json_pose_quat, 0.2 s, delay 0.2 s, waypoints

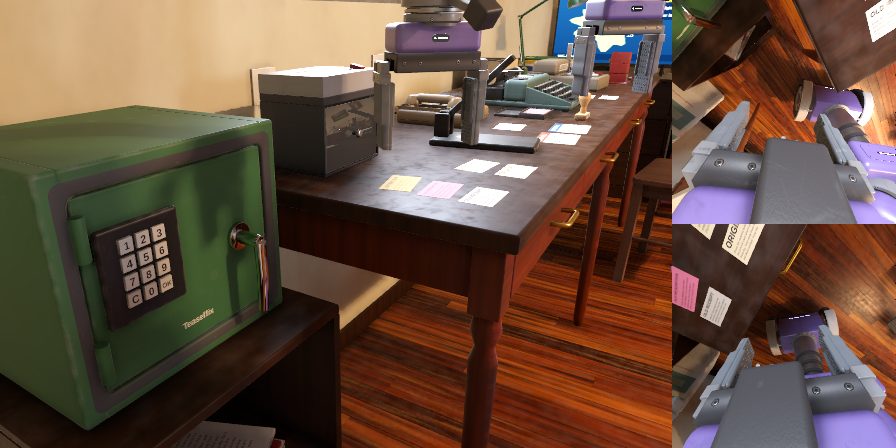R 422 78 951, 0 0 -100, 0 -100 0, 94. L 280 422 923, 0 0 -100, 0 -100 0, 94. Camera -297 645 1048, 92 -18 -36, -20 -98 -2
{"right": {"position": [0.422, 0.078, 0.951], "rotation": [0.000, 1.000, 0.000, 0.000], "gripper": 0.094}, "left": {"position": [0.280, 0.422, 0.923], "rotation": [0.000, -1.000, 0.000, 0.000], "gripper": 0.094}}

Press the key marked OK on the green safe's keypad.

{"left": {"position": [0.280, 0.438, 0.913], "gripper": 0.054}}
